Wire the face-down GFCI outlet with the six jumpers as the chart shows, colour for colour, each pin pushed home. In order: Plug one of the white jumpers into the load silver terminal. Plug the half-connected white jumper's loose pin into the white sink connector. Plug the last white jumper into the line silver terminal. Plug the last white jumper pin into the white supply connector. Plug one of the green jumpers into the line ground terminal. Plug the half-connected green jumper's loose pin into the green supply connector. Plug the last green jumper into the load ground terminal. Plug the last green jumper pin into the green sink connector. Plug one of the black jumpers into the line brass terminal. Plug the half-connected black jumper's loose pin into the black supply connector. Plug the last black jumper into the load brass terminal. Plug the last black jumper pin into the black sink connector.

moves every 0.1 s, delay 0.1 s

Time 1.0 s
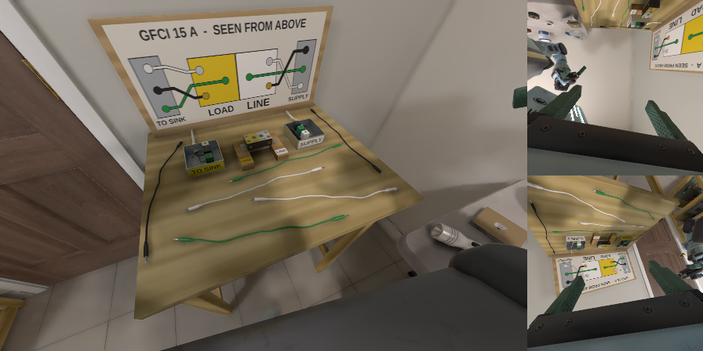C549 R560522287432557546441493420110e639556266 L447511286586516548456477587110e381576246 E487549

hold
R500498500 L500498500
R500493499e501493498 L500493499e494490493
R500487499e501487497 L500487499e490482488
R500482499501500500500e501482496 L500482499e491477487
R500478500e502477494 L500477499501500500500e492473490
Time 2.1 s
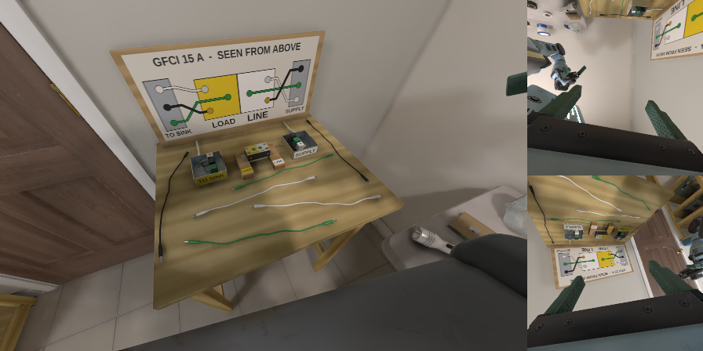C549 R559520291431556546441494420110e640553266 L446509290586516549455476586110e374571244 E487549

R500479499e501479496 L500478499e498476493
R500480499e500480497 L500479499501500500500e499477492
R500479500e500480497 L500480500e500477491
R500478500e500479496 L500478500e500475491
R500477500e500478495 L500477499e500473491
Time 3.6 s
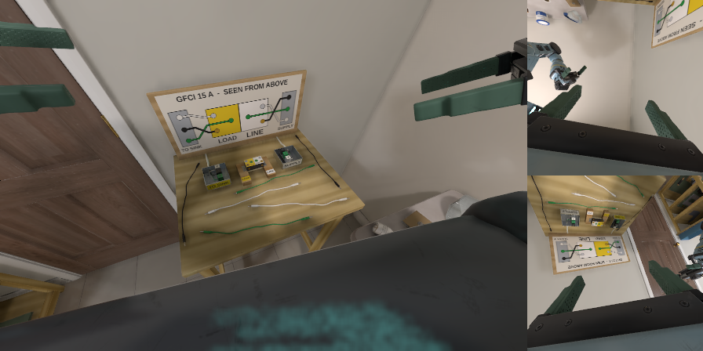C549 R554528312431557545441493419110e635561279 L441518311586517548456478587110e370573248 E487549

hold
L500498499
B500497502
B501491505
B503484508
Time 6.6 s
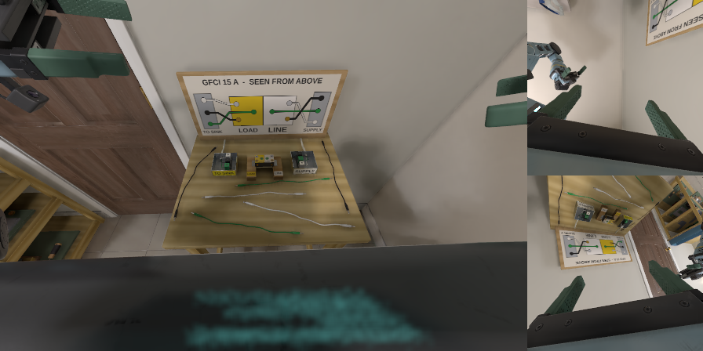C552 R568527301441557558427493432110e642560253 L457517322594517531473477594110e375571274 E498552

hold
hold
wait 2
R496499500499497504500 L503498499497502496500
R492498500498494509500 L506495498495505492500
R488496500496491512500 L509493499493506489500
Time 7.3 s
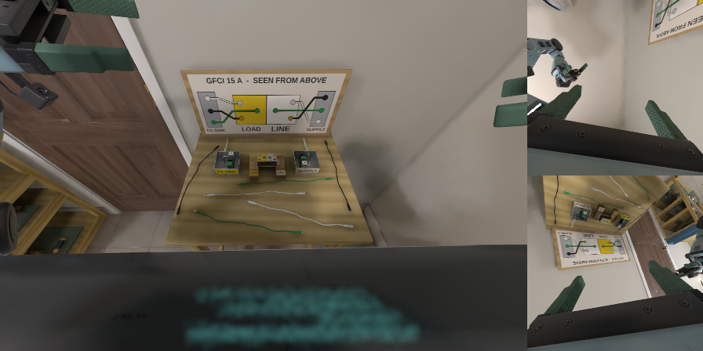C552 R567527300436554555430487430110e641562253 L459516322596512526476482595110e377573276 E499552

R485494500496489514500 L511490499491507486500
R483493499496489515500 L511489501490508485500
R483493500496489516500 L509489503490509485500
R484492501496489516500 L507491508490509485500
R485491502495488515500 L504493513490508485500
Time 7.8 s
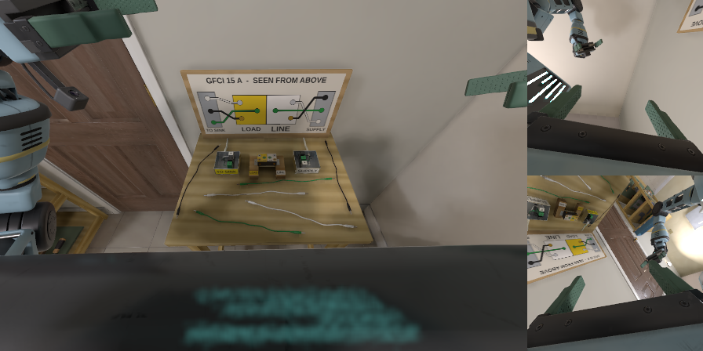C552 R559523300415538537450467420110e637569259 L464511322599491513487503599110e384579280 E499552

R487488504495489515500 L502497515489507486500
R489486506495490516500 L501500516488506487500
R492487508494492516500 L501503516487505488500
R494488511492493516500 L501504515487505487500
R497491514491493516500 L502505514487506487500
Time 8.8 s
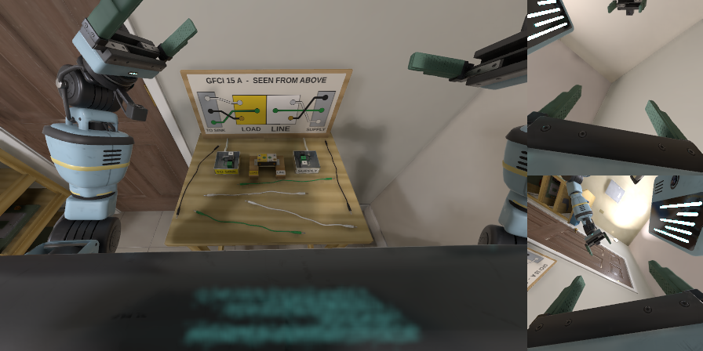C552 R552513313401483502511431429110e617590274 L466515339584447508522549584110e406598281 E499552

R500502518489495515500 L502511512484503490500
R499503518488497514500 L502511511484503490500
R499504517487497514500 L503511511483504491500
R499506518487497514500 L503512511483504491500
R498507518487497514500 L502512510484503490500
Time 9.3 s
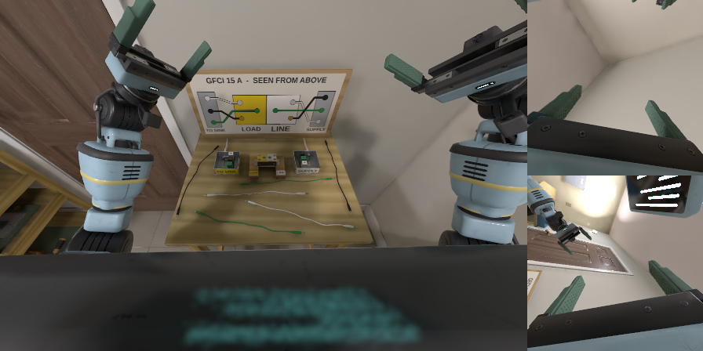C552 R552514322410457501536423447110e606599274 L468521345575437521538567564110e410604276 E499552

R497507517487497514500 L503513509484503491500
R497508516487497514500 L503513508483502492500
R497509516486498514500 L503513508482502493500
R497510515484499512500 L503514508482502494500
R497510515484499510500 L503514508482501494500
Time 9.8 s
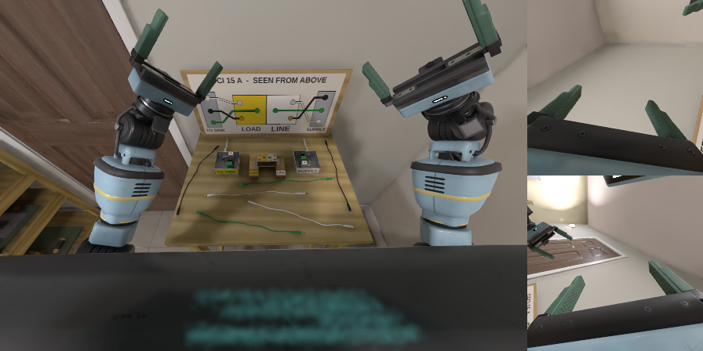C552 R550518331423438511557423471110e597608270 L469528350566436539551577538110e408608270 E499552

R497511514483500510500 L503515507482501494500
R497512514483500510500 L503515507481501494500
R496513513483500509500 L503514506481501494500
R496512513483500509500 L503514505482501494500
R496513512483500509500 L503515505482501495500
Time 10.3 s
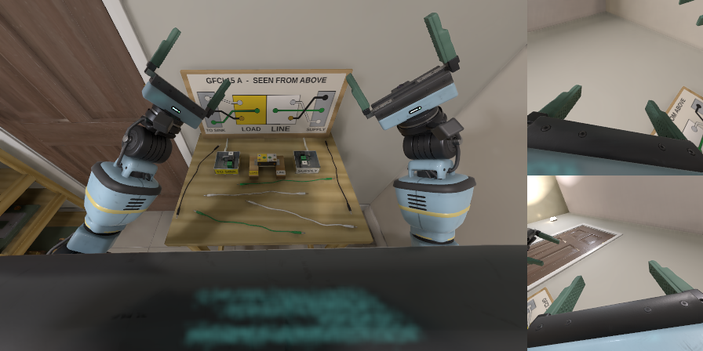C552 R548524338433432530569428493110e596612264 L471536353560445558560579513110e399605268 E499552

R496514511483500508500 L503515504481500497500
R496514511482501506500 L503515504481500498500
R495514511481501504500 L502516504481500498500
R495514510481501503500 L502517503481499498500
R496514509482501503500 L503516502481499498500
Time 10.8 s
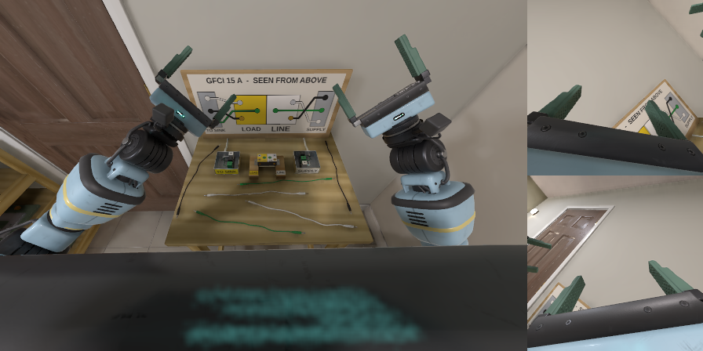C552 R545532345441441555578440518110e609607257 L472545355557467575566573483110e382588270 E499552

R495514508482501503500 L503516502481500498500e486472508
R495515508481501503500 L502517502480499499500
R495516507481501503500 L501516501481499500500
R495516507481501502500 L502517500481498501500
R495516506481502500500 L502517499481498501500
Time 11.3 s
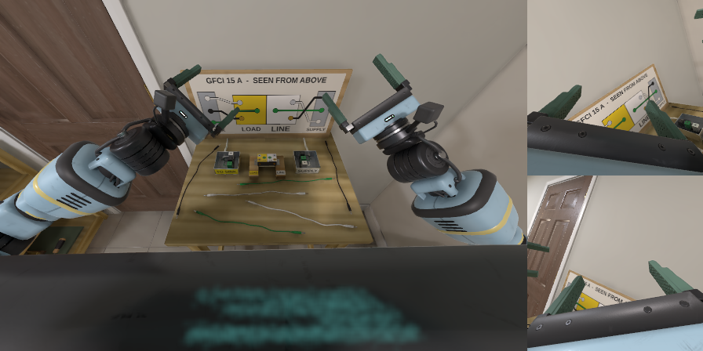C552 R542540349444459572581452535110e625591259 L473553356554491583568563462110e377577273 E499552

R496516506481502497500 L501516499481498502500
R496517505481501496500 L501516498480498502500
R496517505481501497500e510463511 L501516497480498502500
R495518504480501497500e506468512 L501516497481498502500
R495516503481500497500 L501515497482498502500
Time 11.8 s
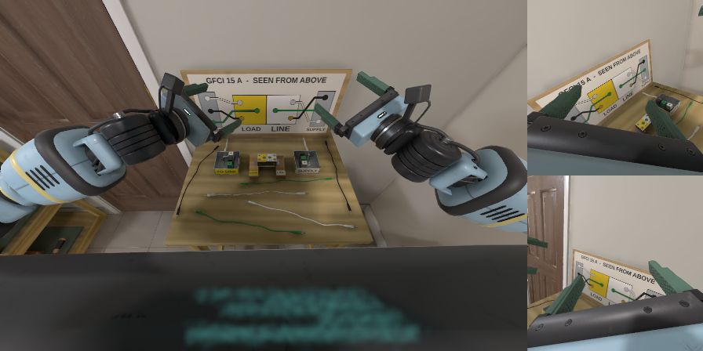C552 R540549352446490583580464548110e634570265 L473562355551524583569547445110e376567278 E499552

R497511501488500498500 L501510498489499501500
R499504500 L500503499496500501500
hold
L500499500500500500500
hold
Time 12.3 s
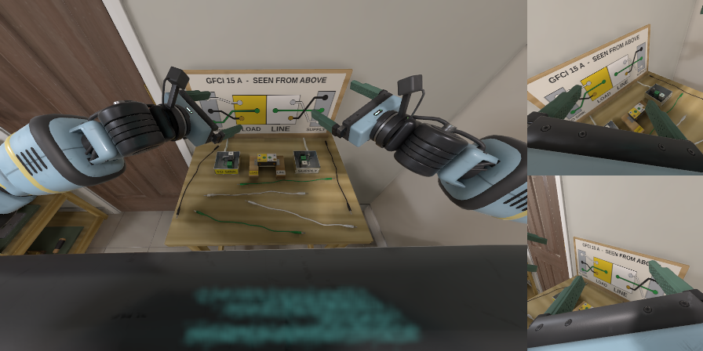C552 R539553353446503584579468552110e635564268 L473566354549535580569540440110e377563281 E499552

hold
hold
R499499501
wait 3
R499507500492500498500 L500507498492499502500
R497515501484501497500 L499513496485498504500
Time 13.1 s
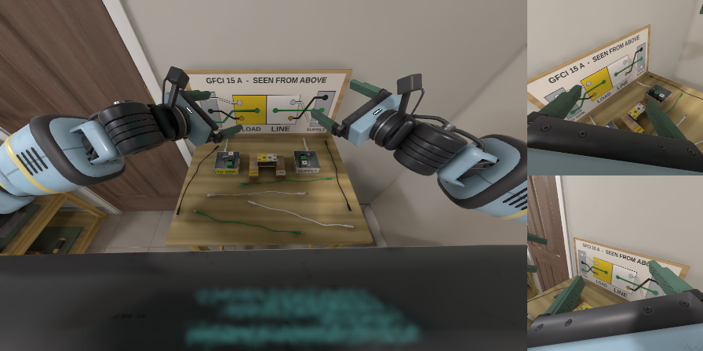C552 R539553353446505584579469553110e635562269 L473566354549537579569540439110e377562281 E499552

R496518501481501495500 L499515495482497505500
R495519500481500493500 L499517495481497506500e508485512
R496518499482500492500 L498515494481497506500
R497518498482500492500 L498514493482497506500
R497519497481500492500 L498515492482497506500
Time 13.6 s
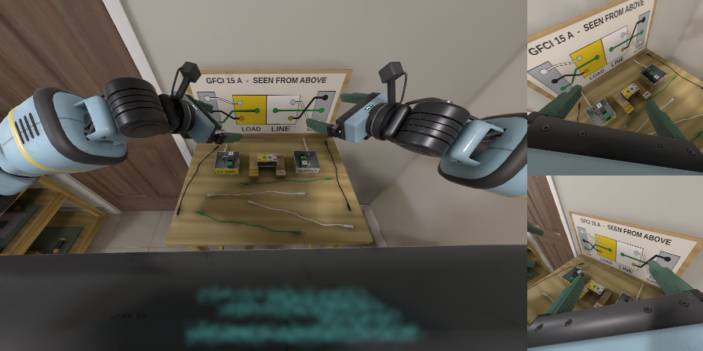C552 R537562353449535579577478560110e632556275 L473573351541563566569526433110e381557286 E499552

R497518496481500492500 L498514492482498507500
R498518495482500492500 L497514492482498508500
R499518494482500492500 L497514492482497508500
R499518494482500491500 L497514492483497509500
R499517494483499490500 L497514491483498509500
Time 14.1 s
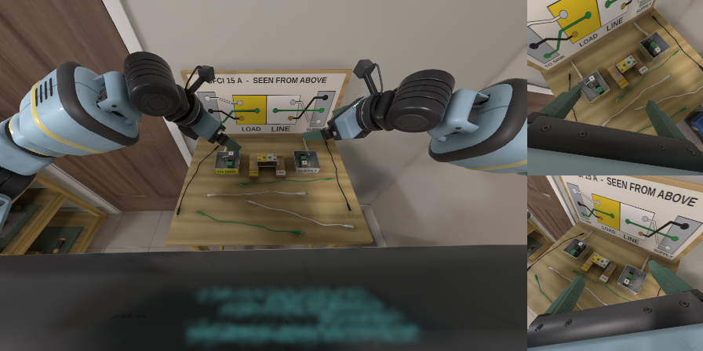C552 R536572351457567561574487566110e627552283 L471581347529586542570511430110e387553293 E499552

R499517493483498490500 L496514491483498509500
R500517492484499489500e485491517 L496512491484498509500
R500517492484499489500 L498509493486498508500
R501516492484499489500 L498506495490498506500
R501516491484498489500 L499502498495499503500
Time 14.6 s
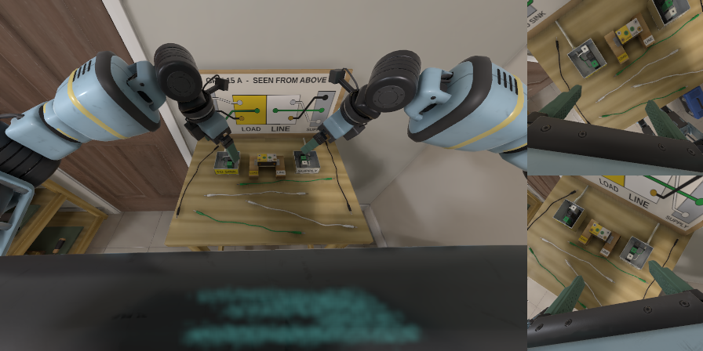C552 R536581347473589536571494570110e618548292 L470588342512598514572501431110e396551298 E499552

R501515491484498490500
R501512493487499491500 L500501500
R500508495490499493500
hold
hold
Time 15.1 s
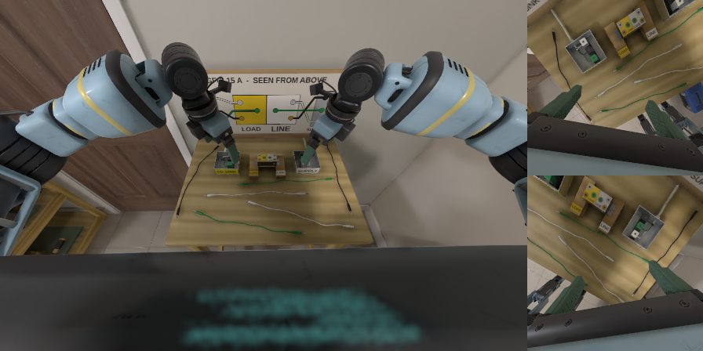C552 R537588343490599510569500573110e608547300 L470588341510599510572500431110e398550299 E499552

R501500500
R500500500500500500500
R500501500499500499460 L498500500500501500460
R499504500498497496460 L492501500501505498460
R497508499498494494460 L482502500502509497460e480501488
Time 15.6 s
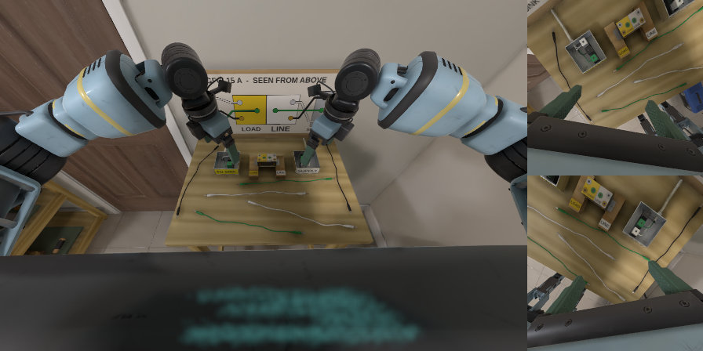C552 R537588343490599509569500573102e608547300 L469588341510599510572500431106e398550299 E499552

R494516497497491491460 L466504500502514496460e467503479
R493522496495489488460 L453506500503517495460e459505470
R492525495494488487460 L447508500503518494460
R492524496495488487500 L447506500504519494470
R493525495495488487500 L453506499503519494500
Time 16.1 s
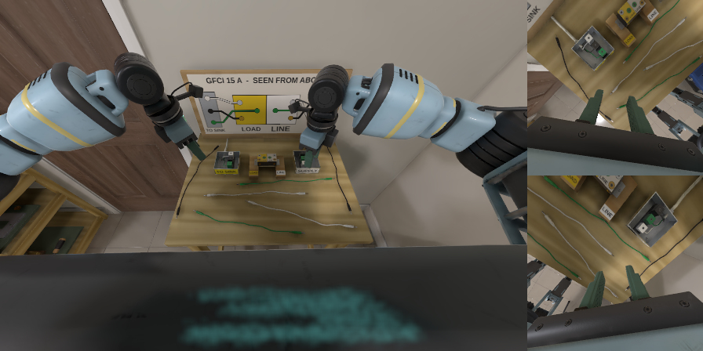C552 R534598342507600502555494584030e598549305 L450591341521597511552498414034e380553287 E499552

R493525495495488487500 L460505500503518495500
R493525496495488488500e472505509 L471504500503515496500
R493525497495489488500e471500508 L483503500502511497500
R493525496495488487500e469498508 L492501500501506498500
R493524496496488487500e469502506
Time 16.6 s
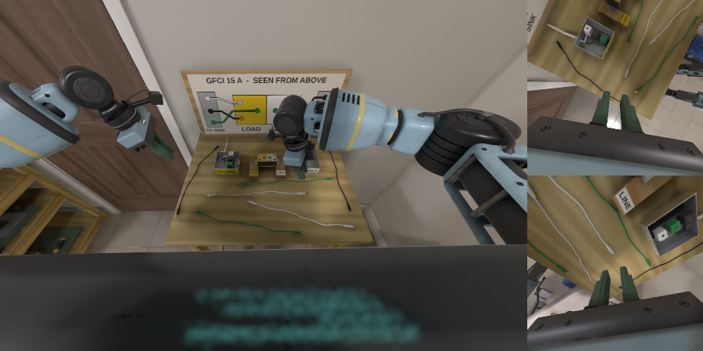C552 R530612340532595497533492594019e583552311 L431594341533594508524500403019e370555274 E499552

R494525496495488488500e468506505
R494524497495488488500e466503503
R495523497495488488500e466504502
R496519498496489488500
R498514498496491490500
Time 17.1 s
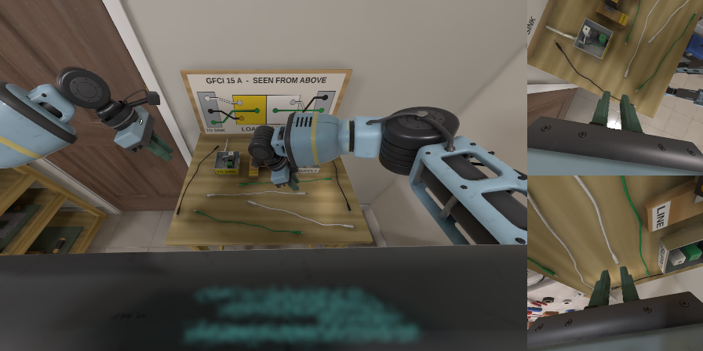C552 R527626338556583499508496600019e562555313 L431594341534594508523500403019e369555274 E499552

R499508499497493492500
R500504500498496496500
hold
hold
R500500500501500500500
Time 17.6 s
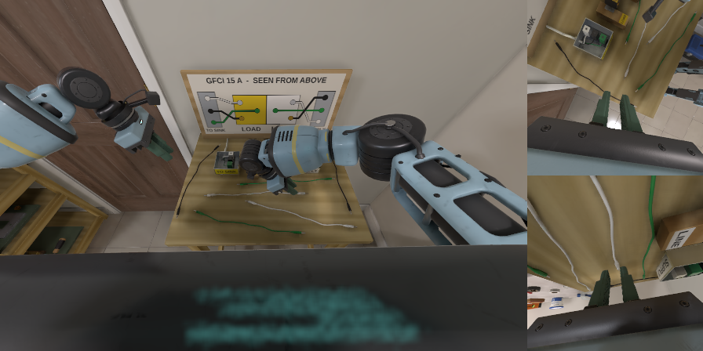C552 R527629338564577501499500600019e557556312 L431594341534594508523500403019e369555273 E499552

hold
hold
R509503501
R518506502500501500500
R519510502
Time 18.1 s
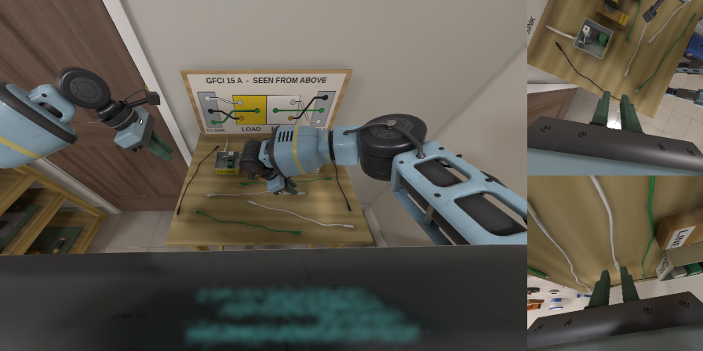C552 R528630338564577502499499600019e559556312 L431594341534594508523500403019e370555274 E499552

R513513501501501499500
R506512501
R502508500
hold
R500501500
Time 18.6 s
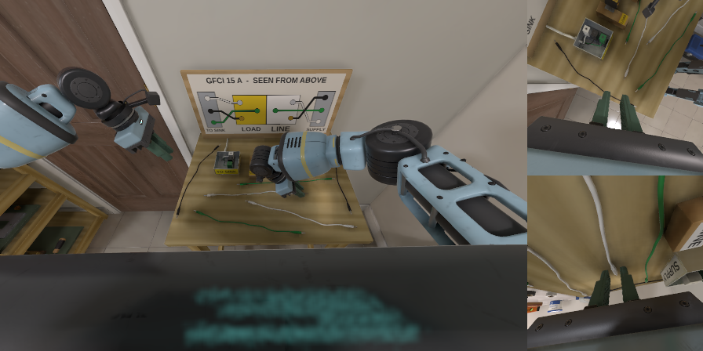C552 R534635339564577501501498600019e562559312 L431594341534594508523500403019e369555273 E499552

hold
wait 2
R500501500
R500503500
R500504500
R500500500
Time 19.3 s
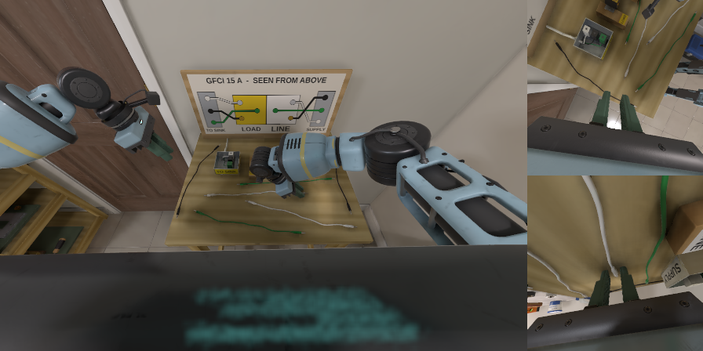C552 R534636339564577501500498600019e562560312 L431594341534594508523500403019e369555274 E499552

hold
hold
hold
hold
hold
R500500500500500500481
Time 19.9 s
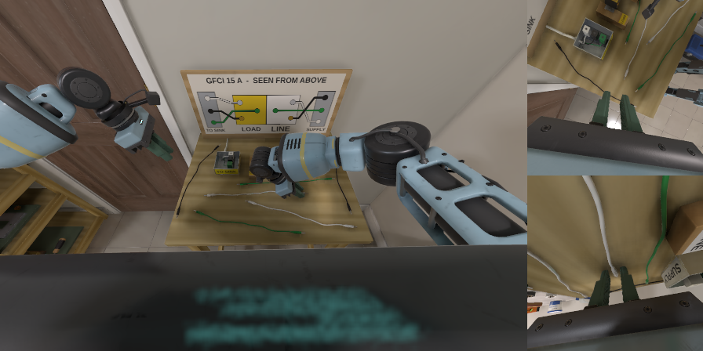C552 R534636339564577501500498600019e562560312 L431594341534594508523500403019e369555274 E499552

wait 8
R501501500
hold
hold
R500497500503499504500
R500492501506498508500
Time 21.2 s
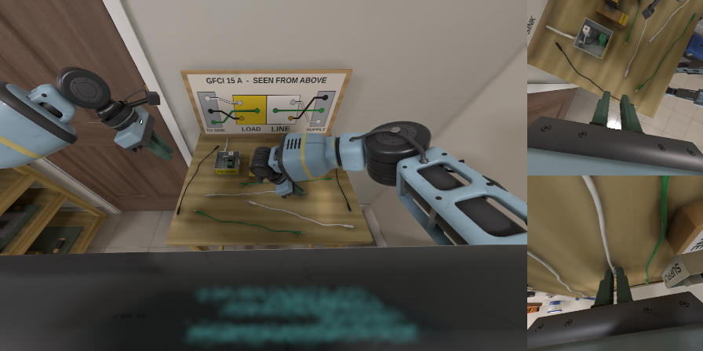C552 R534636339564577501500498600007e562560312 L431594341534594508523500403019e369555274 E499552

R500486502509497511500
R500482501511496512500
R499479501511497514500
R497478502511498514500
R495480504511498514500
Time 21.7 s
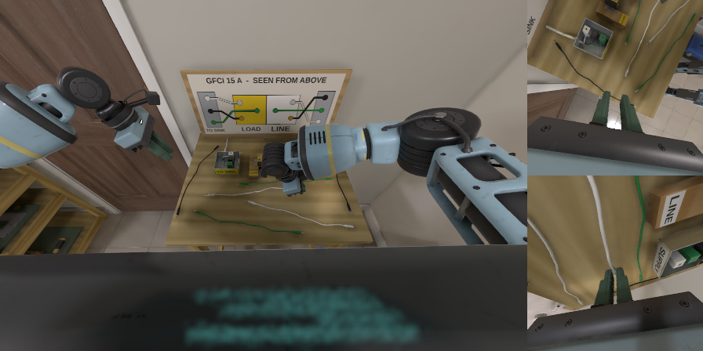C552 R534628339547586518497481598007e577552312 L431594341534594508523500403019e369555274 E499552

R493481506510498515500
R490485508510499515500
R486488510510500515500
R484492512510501515500e513499496
R484493513510502516500e512501496
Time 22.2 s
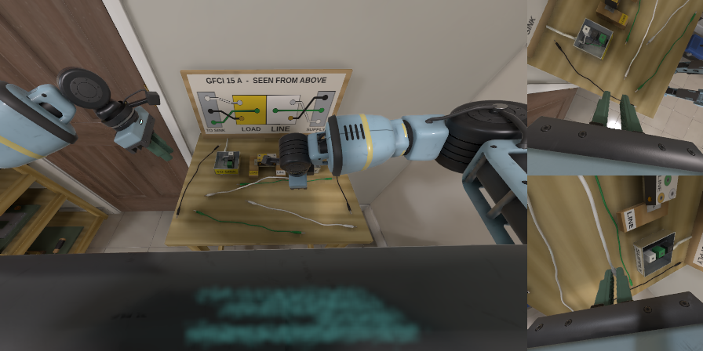C552 R529619342521591536502462593007e590548309 L431594341534594508523500403019e369555274 E499552

R484495513509502516500e511505495
R484496513508503516500e510508495
R484496513508504516500e509509495
R484497512508504516500
R483494513507505516500
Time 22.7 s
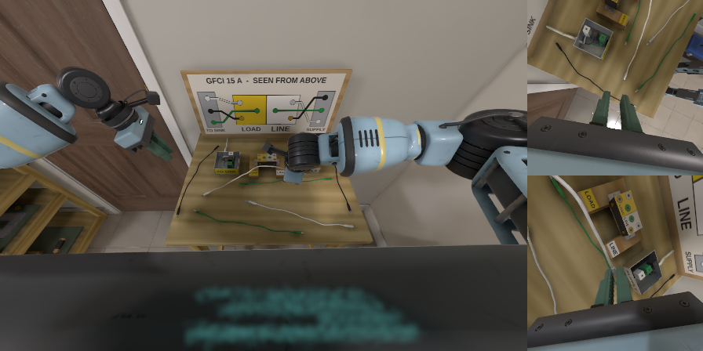C552 R519615350494585552522451584007e596552306 L431594341534594508523500403019e369555274 E499552

R484495513506506516500
R484494513505507517500
R484494512504507517500
R483493511504508516500
R483492511503508516500
